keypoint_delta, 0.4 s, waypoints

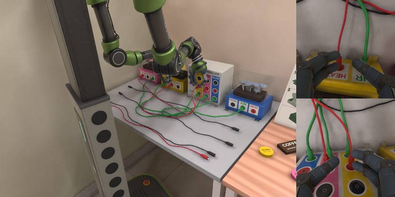R 240 571 1142, -2 99 13, -74 -10 67, 21, tips 0 -20 145, 12 18 146, -12 18 146. L 61 623 1330, 14 99 -6, -63 14 76, 21, tips 0 20 145, 12 -18 147, -12 -18 146. Base. Camera 701, -5 49 87, 100 10 0

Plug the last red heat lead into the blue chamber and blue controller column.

R463498322505500488535498518t500500501i500500500m500501501 L337486492480501499513502529t500500500i500500500m500500501 B500500500
